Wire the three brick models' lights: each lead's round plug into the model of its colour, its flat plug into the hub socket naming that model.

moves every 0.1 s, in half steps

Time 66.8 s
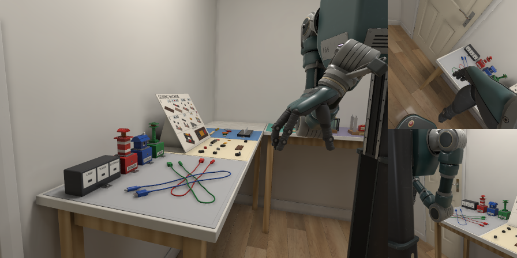C509 R568529388500600501400500500096t515488623i521606624m504606625r487607622l472604602e605525457

hold
R503496499
R503492499
R500492500
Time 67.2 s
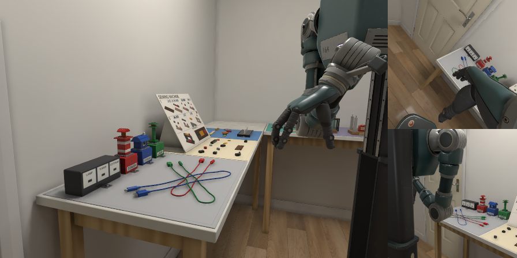C509 R568528388500600501400500500096t515488623i521606624m504606625r487607622l472604602e605525456

R500496500
hold
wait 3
B502503503
B508511509
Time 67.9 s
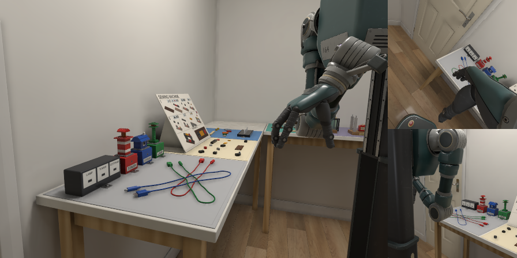C509 R568528388500600501400500500096t515488623i521606624m504606625r487607622l472604602e604525456

B517522518
B525533527
B531542535
B534548539
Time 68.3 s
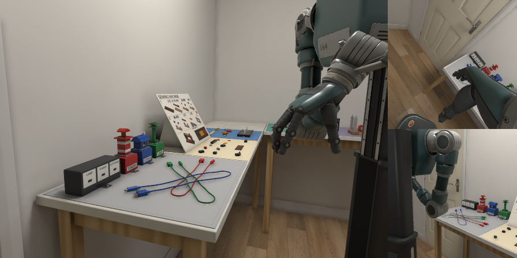C509 R562528370500600500400500492096t515488623i521606624m504606625r487607622l472604602e594525441

B536551541
B535551541
B533547539
B529542535
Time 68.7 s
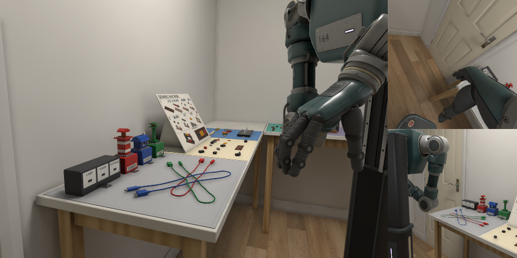C509 R556528340501600501402501480096t515488623i521606624m504606625r487607622l472604602e579525414

B524534528
B518524520
B510513511
hold
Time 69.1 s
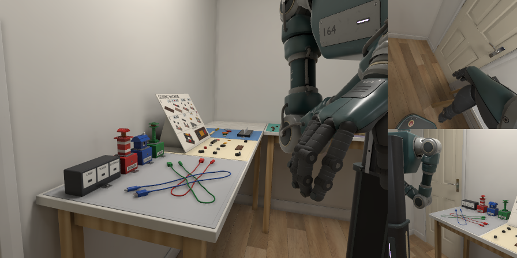C509 R554528323500600501404501474096t515488623i521606624m504606625r487607622l472604602e572525400

hold
R503498504
hold
hold
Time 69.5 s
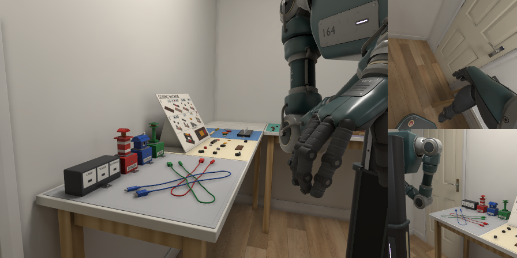C509 R555528325500600501403500474096t515488623i521606624m504606625r487607622l472604602e572525400

hold
hold
hold
hold
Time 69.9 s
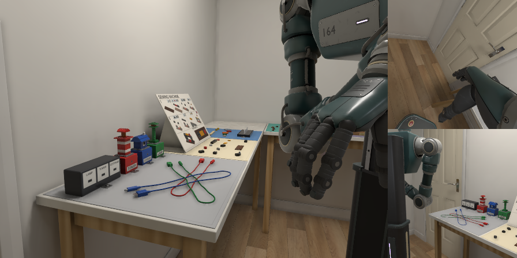C509 R554528324500600501404501474096t515488623i521606624m504606625r487607622l472604602e572525400

R500500500
R494500499500498504500
R484498496503492513500e488500505
R471494495504486524500e480500508
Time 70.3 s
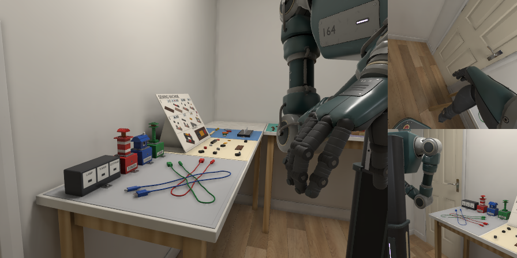C509 R551528324494600502405495470096t515488623i521606624m504606625r487607622l472604602e571525400

R459490493507480535500e470502512
R445484493511476546500e459500515
R436474490515472555500e450498520
R430464488521466566500e441494524
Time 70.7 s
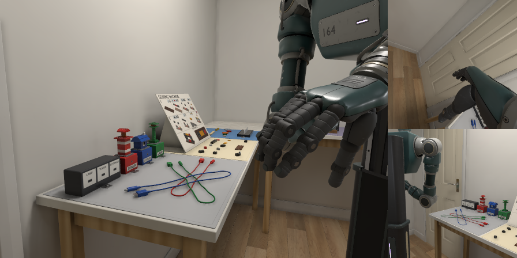C509 R537523322458591506420466451096t515488623i521606624m504606625r487607622l472604602e562525403

R427454486529462577500e435492528
R427442486534462588500e428488533
R435428483542464599500e421480534
R449418481550466610500e415472536
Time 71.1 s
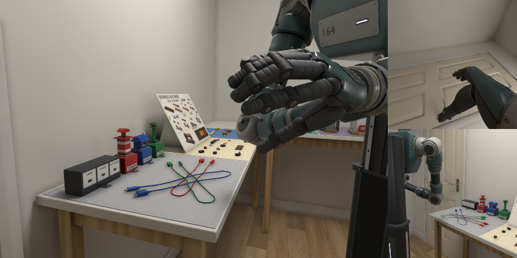C509 R520507318409540506471446421096t515488623i521606624m504606625r487607622l472604602e547522409

R468414480559470619500e412466541
R490416479566476629500e411458545
R512426477569482639500e410448547
R534446477571486649500e409438549
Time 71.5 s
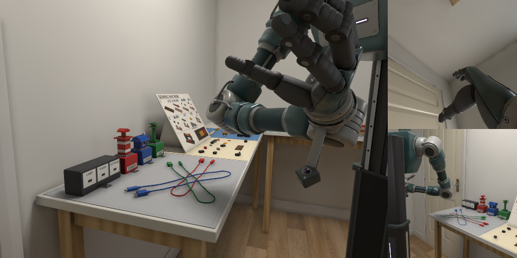C509 R520486312417446486522491403096t515488623i521606624m504606625r487607622l472604602e528513418

R553474475568490656500e409428549
R563502476561488655500e412418539
R564528478555482646500e418408531
R555550485552480633500
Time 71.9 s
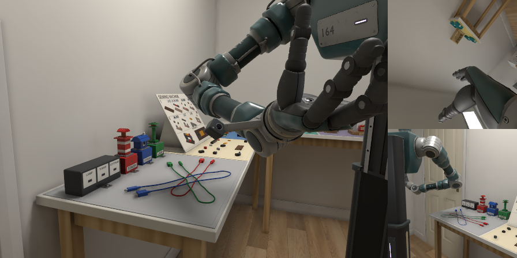C509 R536487306509415448505552415096t515488623i521606624m504606625r487607622l472604602e510496426

R534568495550480625500
R507580508546480619500
R478588522546482614500
R449590535545486612500
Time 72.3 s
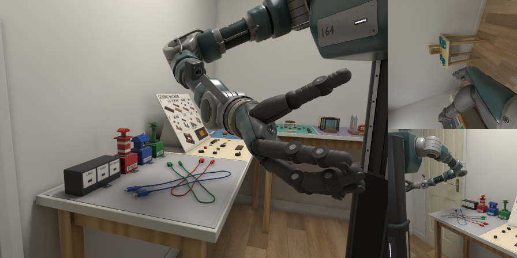C509 R537507309571475434460563433096t515488623i521606624m504606625r487607622l472604602e497475429

R423582547543488606500
R404568555542488599500
R388552559540490591500
R381536559539494584500
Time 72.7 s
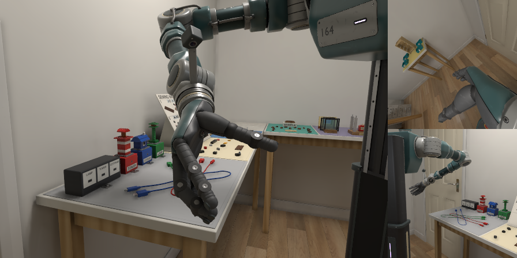C509 R514524321568546443426538444096t515488623i521606624m504606625r487607622l472604602e492455434

R383520560536496576500
R390504559532496567500
R399492555530498557500
R413486549525500548500
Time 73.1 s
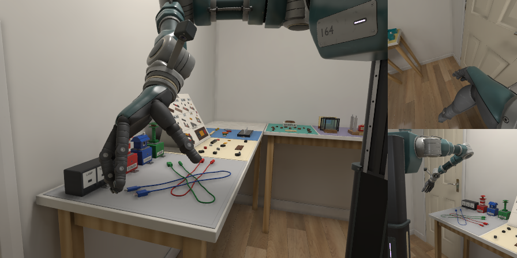C509 R489526335537584459415512449096t515488623i521606624m504606625r487607622l472604602e492441437

R431484540521500539500
R450484529515502528500
R466488519511502519500
R484494510
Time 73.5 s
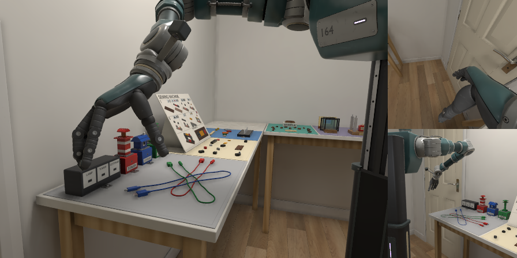C509 R478523341519593467414500450096t515488623i521606624m504606625r487607622l472604602e493435439

R497498501501500503500
hold
hold
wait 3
R505498498
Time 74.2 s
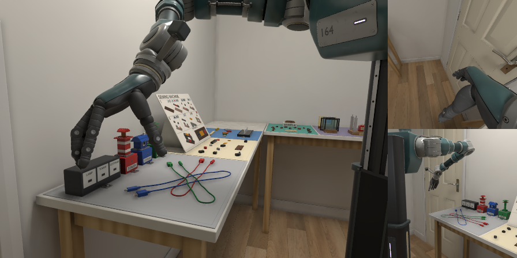C509 R477523341519593467414500450096t515488623i521606624m504606625r487607622l472604602e493435439

hold
hold
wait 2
Ri499500500m500487500r500495501
Ri496500500m500461491r500472499l501485506
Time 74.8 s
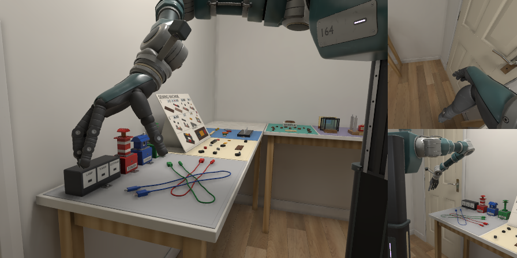C509 R478523341519593467414500450096t515488623i521606624m504599625r487604622l472604602e493435439

Ri495500500m501443468r501440477l505454502
Ri495500500m502453453r502441452l507436478
Rm502476459r504465447l506452454
Rr502491466l504479458
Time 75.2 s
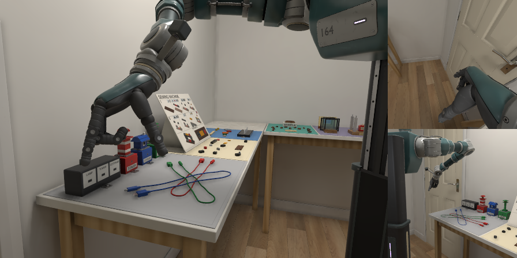C509 R478523341519593467414500450072t515488623i515605624m506544578r490540573l478537574e493435439

Rl501499479
Rr500500497l500502494
Rl500501497
hold
Rl501500498
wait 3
R504500500i500498501
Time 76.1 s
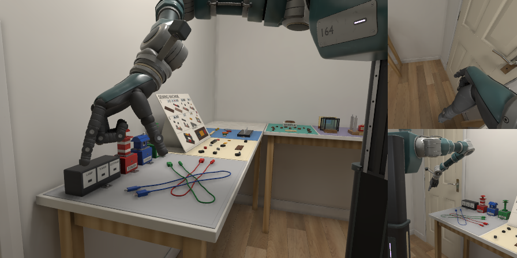C509 R478523341519593467414500450072t515488623i515605624m506544575r490540566l479539560e493435439

R505502513502508501500t500506502i500488502e504520524
R505506531500520500500t500511501i500483501e509542545
R506514561500538500500t500511501e515550561
R505520585499552502500t500512500i500490500
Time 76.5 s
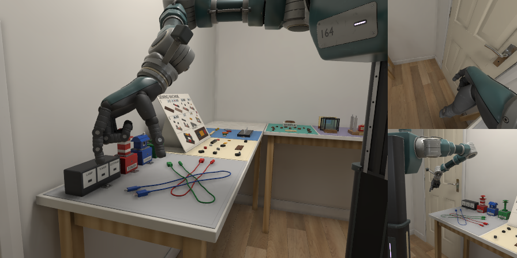C509 R478524346516593466409500459057t515496625i515591626m506544575r490540566l479539560e495442448

R506526597499560502500t500511500i500489500
R507534599500564500500t500512500i500487500e525544553
R506540601500564500500t500511500i500488500
R504548600502564501500t500510500i500489500
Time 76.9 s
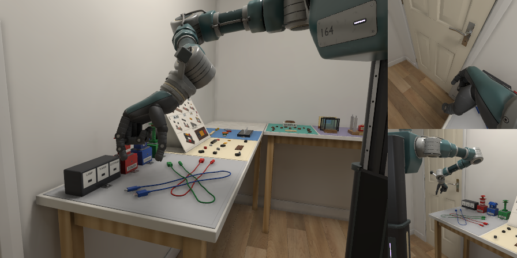C509 R477531370496592462400500509034t515511625i515576625m506544575r490540566l479539560e500452460

R505552598502564501500t500510500i500495500
R506556597502562501500t500509500i500495500e519538521
R505560594500560500500t500505500i500499500e514530512
R504562591500560500500t501512497i502483496m500500498r500500498l500500499e509526504
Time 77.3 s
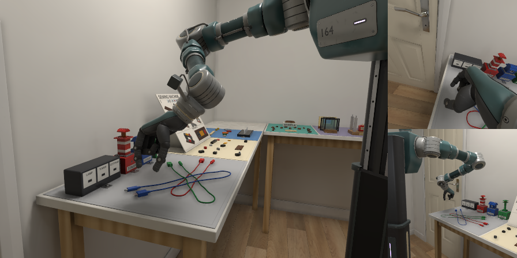C509 R477543391480592468415500553020t515521625i515569625m506543575r490540566l479539560e505460465

R503562584503556499500t500501500i500499500m500500499r500500499l500500499e508528502
R503560575503550499500t500506499i500495499e512532504
R503546557500538500500t501520494i502485494m500500498r500501498l500500498e512526504
R504530538500526500500t499500501i499504501m500500501r500500501l500500501
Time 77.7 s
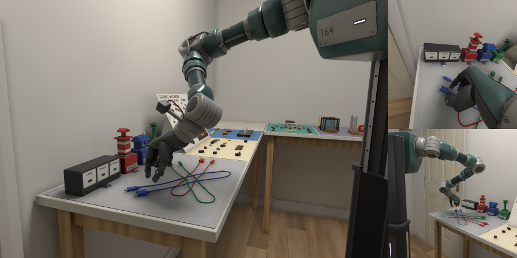C509 R477555407471593477437500578012t516527624i516563624m506544573r490540565l479539559e507466466

R501514516i499509502
Rt499488503
hold
hold
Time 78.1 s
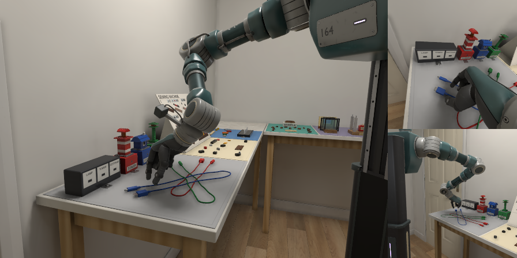C509 R476558411469593479444500583015t515526624i515568625m506544574r490540566l478539560e507467466

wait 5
R501498498
hold
hold
hold
R499504497
R496510496500502500500
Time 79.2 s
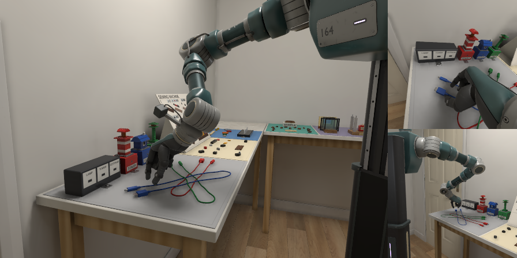C509 R476558410469593479444500583016t515525624i515568625m506544574r490540566l478539560e507468466

R487520494
R484528492502502501500
R487528491
R492524494
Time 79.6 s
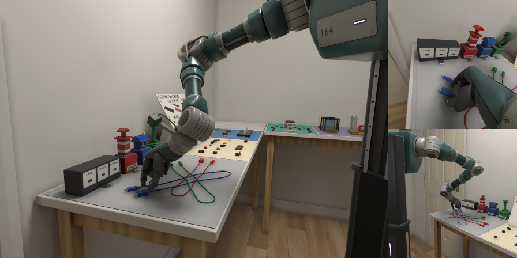C509 R473564409469593480445499583016t515525624i515568625m506544574r490540566l478539560e506471462

R496518496
R499510497
R501504498
hold
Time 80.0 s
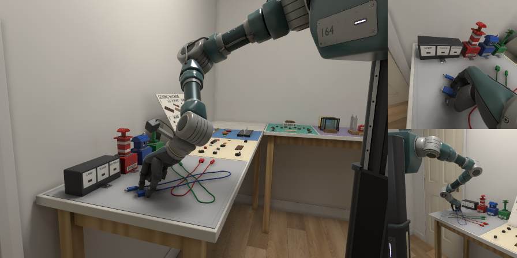C509 R472566409469593480445499583015t515526624i515568625m506544574r490540566l478539560e506472461

hold
R501500498t500499501
Rt500501501i500498500
Rt500504500i500495500
R503500499t501505500
Rt501506500i500495500
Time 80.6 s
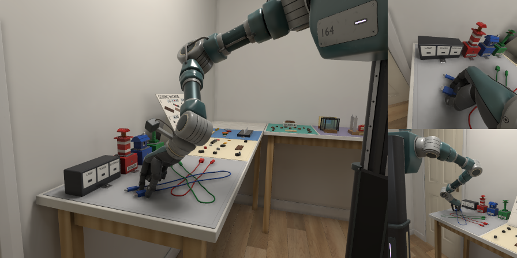C509 R472566408469593480445500583012t515528625i515565625m506544574r490540566l478539560e506472461

Ri500495500
Rt500505500i500495500
Rt500506500i501495500
Rt500505499i501496499
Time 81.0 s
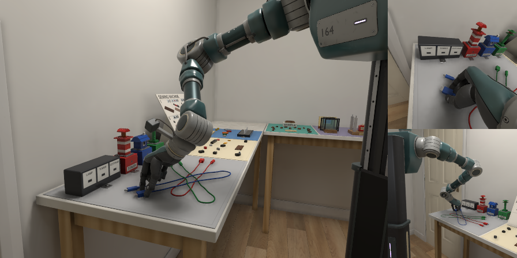C509 R472566408469593480445500583007t515530625i515561626m506544574r490540566l478539560e506472461

Rt501512496i502490496m500500497r500501498l501500498
Rt501518494i502484494r500500497
Rt501518494i502484494m500500497l501500497
Rt501516495i502486495m500500497r500500497l501500497
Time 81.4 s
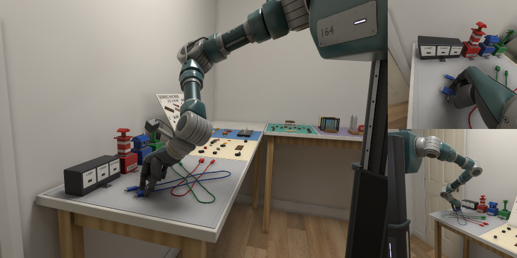C509 R472566408469593480445499583005t516532625i516560625m507544571r490540563l479539557e506472461

Rt501517494i503485494m500500497r500500497
Rt501512496i502489496m500500497r500500497l501500498
Rt500507498i501494498m500500497r500500497l500500498
Rm500500497l500500498
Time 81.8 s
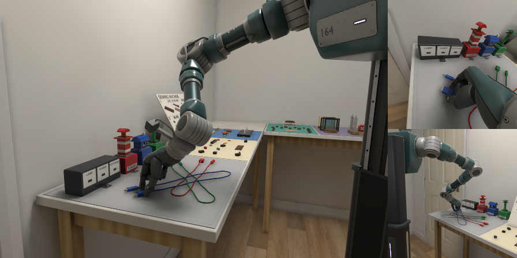C509 R472566409469593480445499583005t516532624i516560625m507544568r490540560l479539554e506472461

R503494499m500500497r500501497l500500498
R503486499500502500500m500500497l500501498
R499472502499506502500
R496460507499512502500
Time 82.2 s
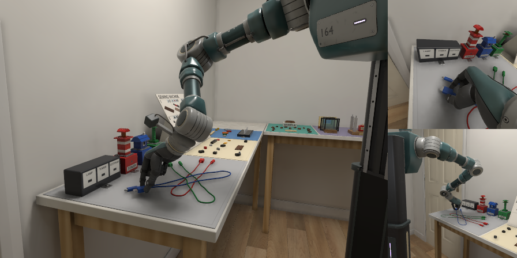C509 R472563409468593480446499584006t515532624i516561625m507544565r490541558l479540552e506471462

R493452519500526500500m500501499r499501499l500501499
R490454529500540500500
R484462537500552500500
R480474541502558501500r500501499
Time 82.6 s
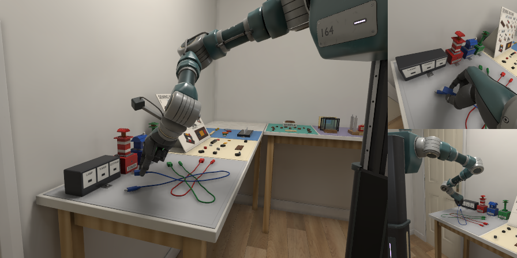C509 R469554415464593489471500596006t515532624i516561625m507545564r490542557l478541552e506468464

R480486541502558501500t501508498
R480496541500558500500
R478506540500554500500r500501500
R475514537500546500500
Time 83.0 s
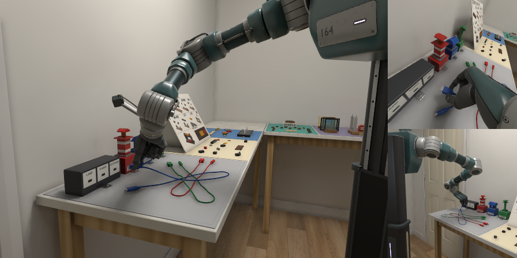C509 R463553425463593506514500599006t515532624i516561625m507545564r490542556l478541551e505470461

R472520529502532501500
R470520521501518503500
R476516513
R486510506
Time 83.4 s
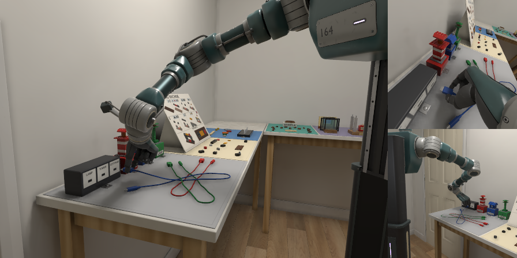C509 R456558431464592512530499595006t515532624i516561625m507545564r490543557l478541551e504472458

R495504502
hold
hold
R489500504499502497500
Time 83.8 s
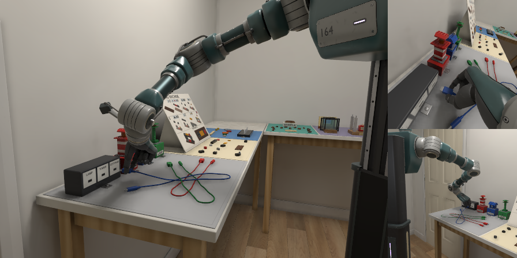C509 R456558431463592512529499596006t515532624i516561625m507545564r490543557l478541551e504472458

R480500508496504496500
R481500506496504496500
R487498505499504497500
R490498502
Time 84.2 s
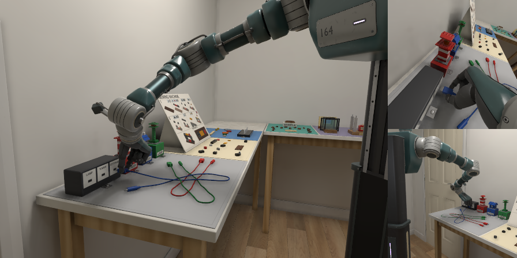C509 R452558432467594511532500595006t515532624i516561625m507545564r490543557l478541551e504472457

R492498503
R495498502500500500500
R496498503500502500500
R497498501500504500500
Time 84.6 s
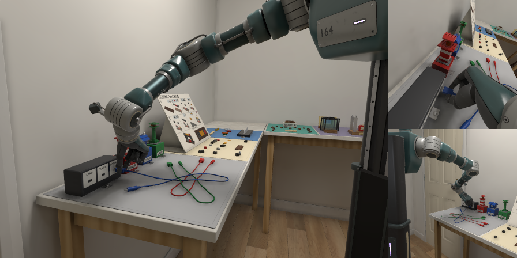C509 R450558433467594511534500594006t515532624i516561625m507545564r490543557l478541551e503472456

R496498500500506500500
Rt503509497i501491497
Rt504511497i502489497l500501500
Rt504512497i502487496m500500499
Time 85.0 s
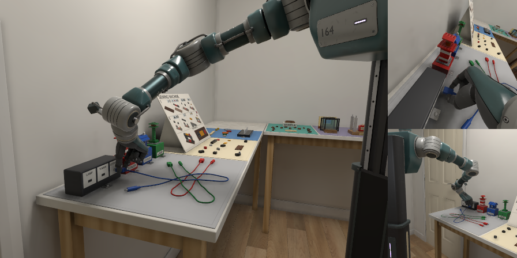C509 R450558433468594512536500593005t514533624i516561625m507545564r490543556l478542551e503472455

R500500500t504513496i502485495r500500499
R500500500t504519494i503480493
R496498500499504502500t506529487i506471486m500500501r499500500
R493498501499508502500t507533484i507468483
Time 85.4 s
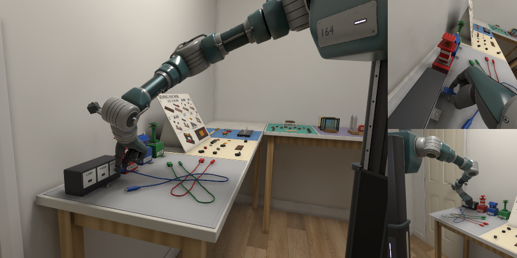C509 R449558433468594512537501593004t514534624i516560625m507545563r490543556l478542551e503473455

R491498500500510500500t507534484i507467483m499500500
R488500501502510501500t507533485m500500499
R487500500501508503500r501500499
R486498502
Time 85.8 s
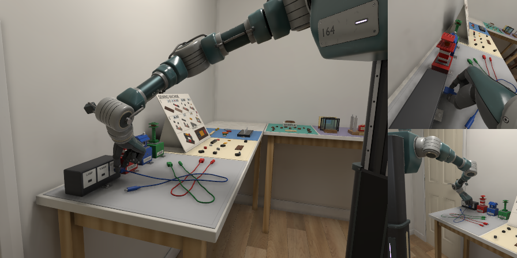C509 R448558433469594515543500590004t513534624i515560625m507545563r489543556l478542551e502473452

R486498502499502502500
R488500501
R488498501
Rt510531485
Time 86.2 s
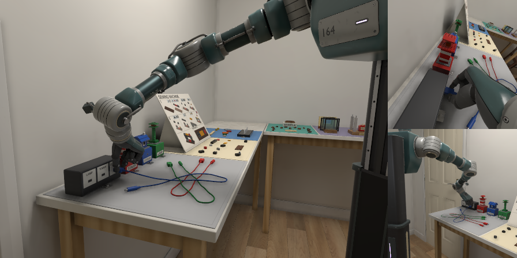C509 R447558434469594515544500590003t512535623i515561626m507545563r490543556l478542551e502473451

R491498500501500503500
hold
Rt508524490i505473488
R498498499501494503500t503508498i502490497
R503498499499490502500t500499500i500501500
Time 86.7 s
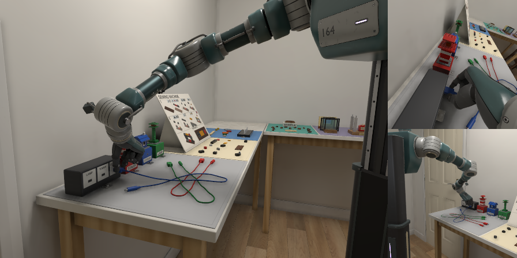C509 R447558434468594514542500591004t513535624i516562626m507545563r490543556l478542551e502473452

R504500500500492500500t500498500
Rt500498500i500501500
R504498497t500498500i500501500
Rt500494500i499505499m500500502r500499502l500499501
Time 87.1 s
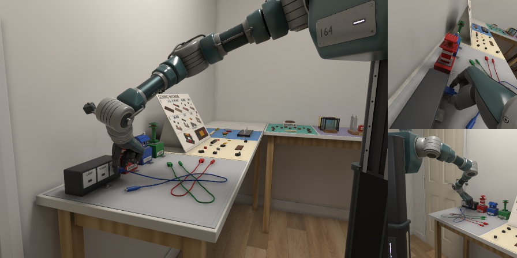C509 R447559434468594513539500592007t512532624i515564626m507545563r490543556l478542551e502473453

Rt501493500i499506499r500497503
Rt502494500i500505499m500499507r500498506l500499503
Rt502497501i500501500m500499504r500499504l501498506
Rt502499501m499499508r500500503
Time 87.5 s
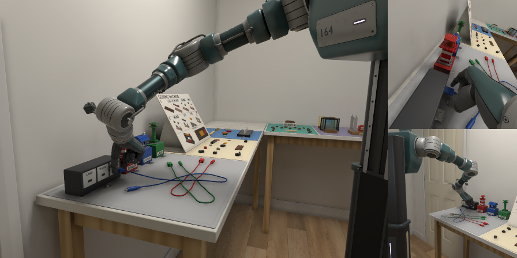C509 R447558434468594513539500592017t514525624i515570625m507544568r490540561l478540556e502473453

R504498500r500500502l500500503
Rm500500502r500500502l500500502
Rm500500502r500500502
Rm500500502r500500502
Rr500500502l501500501
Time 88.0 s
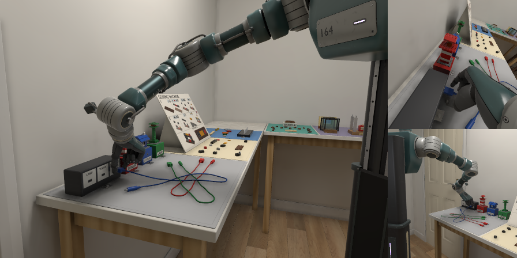C509 R448558434468594513539500592016t515525625i515569625m506543573r490540564l478539559e502473453

Rr500500502
R503494499
R505486498
R512472499499502502500
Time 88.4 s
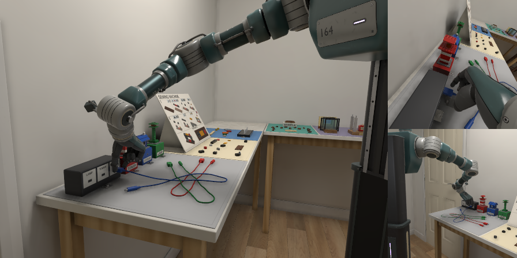C509 R448557434468594513540500592016t515525625i515569625m506543574r490540566l479539559e502472454

R521460504501506503500
R534460517503518504500
R552470535504532506500
R565486553505542507500
